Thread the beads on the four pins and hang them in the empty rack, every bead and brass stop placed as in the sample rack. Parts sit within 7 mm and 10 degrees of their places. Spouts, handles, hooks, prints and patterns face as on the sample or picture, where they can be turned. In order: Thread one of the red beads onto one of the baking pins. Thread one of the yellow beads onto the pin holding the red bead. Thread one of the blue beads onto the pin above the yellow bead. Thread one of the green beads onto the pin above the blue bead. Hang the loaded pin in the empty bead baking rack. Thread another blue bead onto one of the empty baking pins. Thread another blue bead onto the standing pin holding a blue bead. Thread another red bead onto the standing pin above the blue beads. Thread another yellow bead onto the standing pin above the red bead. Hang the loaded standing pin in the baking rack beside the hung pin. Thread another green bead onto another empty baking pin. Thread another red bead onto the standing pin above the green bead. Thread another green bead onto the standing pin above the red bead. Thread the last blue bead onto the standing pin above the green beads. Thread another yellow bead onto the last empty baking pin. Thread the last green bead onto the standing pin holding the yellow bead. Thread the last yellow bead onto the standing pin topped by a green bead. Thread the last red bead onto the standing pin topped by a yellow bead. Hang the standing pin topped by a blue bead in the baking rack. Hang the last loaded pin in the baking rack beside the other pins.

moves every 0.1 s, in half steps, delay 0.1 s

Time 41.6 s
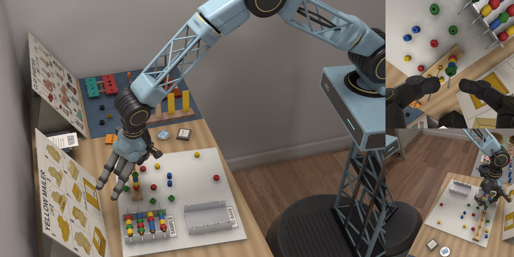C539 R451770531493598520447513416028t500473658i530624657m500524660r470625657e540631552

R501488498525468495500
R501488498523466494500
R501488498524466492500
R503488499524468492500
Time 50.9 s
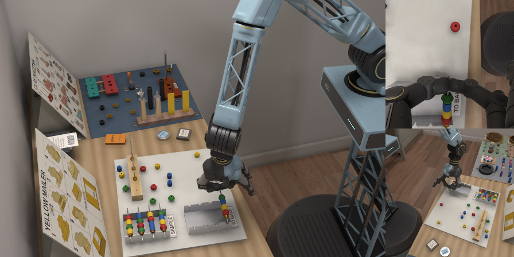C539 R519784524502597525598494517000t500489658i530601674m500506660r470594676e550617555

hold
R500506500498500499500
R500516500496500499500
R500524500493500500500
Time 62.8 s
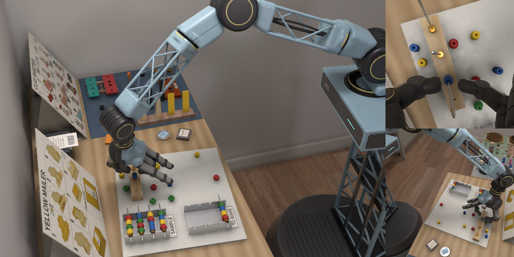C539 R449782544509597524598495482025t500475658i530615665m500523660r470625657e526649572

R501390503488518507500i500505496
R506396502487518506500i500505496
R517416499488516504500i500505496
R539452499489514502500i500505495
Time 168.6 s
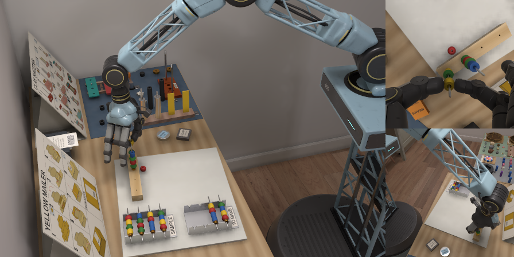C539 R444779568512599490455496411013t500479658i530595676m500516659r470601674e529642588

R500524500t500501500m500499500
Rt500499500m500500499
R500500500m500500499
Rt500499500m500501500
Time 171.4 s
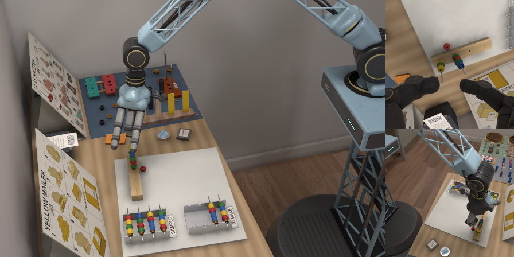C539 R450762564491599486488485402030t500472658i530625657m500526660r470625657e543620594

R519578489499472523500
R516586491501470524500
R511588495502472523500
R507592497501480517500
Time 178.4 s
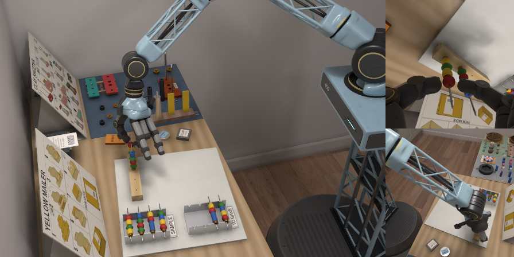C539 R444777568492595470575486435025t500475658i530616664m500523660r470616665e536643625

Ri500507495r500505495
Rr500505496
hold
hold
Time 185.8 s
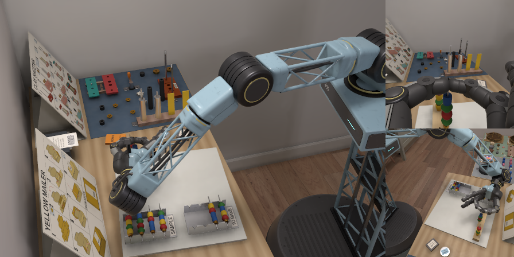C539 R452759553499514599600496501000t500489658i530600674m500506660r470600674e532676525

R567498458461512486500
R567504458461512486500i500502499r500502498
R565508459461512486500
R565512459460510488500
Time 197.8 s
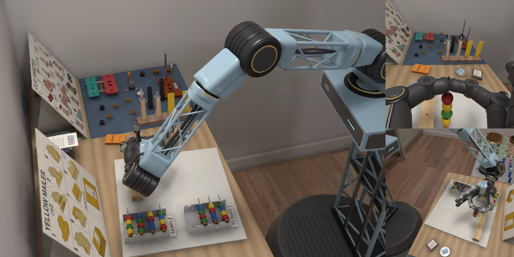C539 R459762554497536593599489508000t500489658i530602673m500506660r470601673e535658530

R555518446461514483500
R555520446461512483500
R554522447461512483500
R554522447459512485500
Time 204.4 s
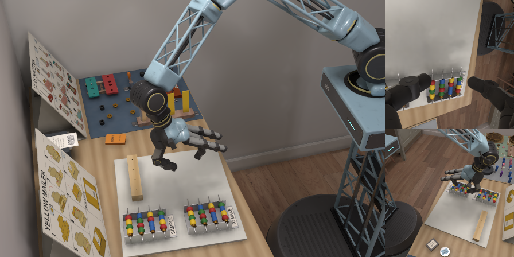C539 R492762531537593506590462520059t500457667i530624657m500540669r470625657e536629587

hold
hold
hold
hold
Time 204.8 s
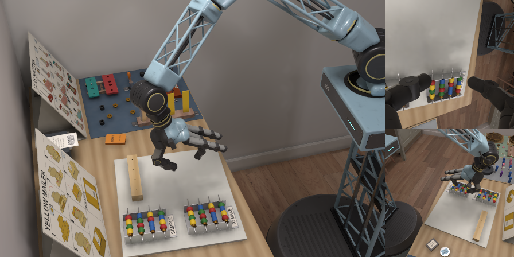C539 R492762531537593506590462520059t500457667i530624657m500540669r470625657e536629587

hold
hold
hold
hold
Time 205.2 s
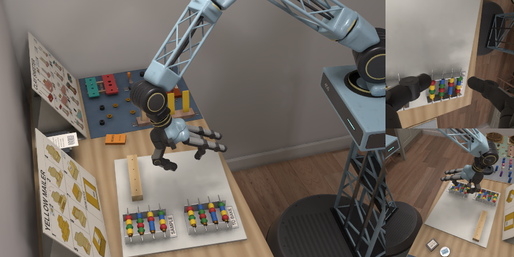C539 R492762531537593506590462520059t500457667i530624657m500540669r470625657e536629587

done
